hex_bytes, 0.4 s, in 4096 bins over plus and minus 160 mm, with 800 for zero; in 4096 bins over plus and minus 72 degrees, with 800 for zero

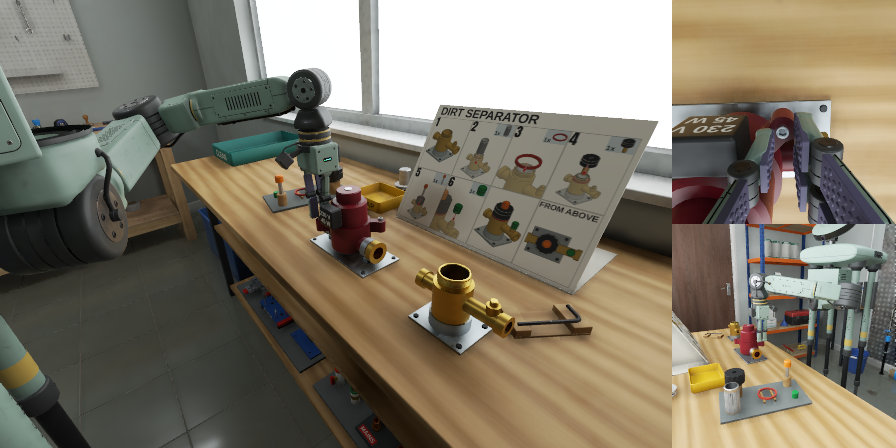R -51 294 655, 0 100 0, -54 0 84, 14. Base. Camera 390, -3 45 89, 100 7 0

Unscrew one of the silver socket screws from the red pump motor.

8067FD808800800800F08800800800
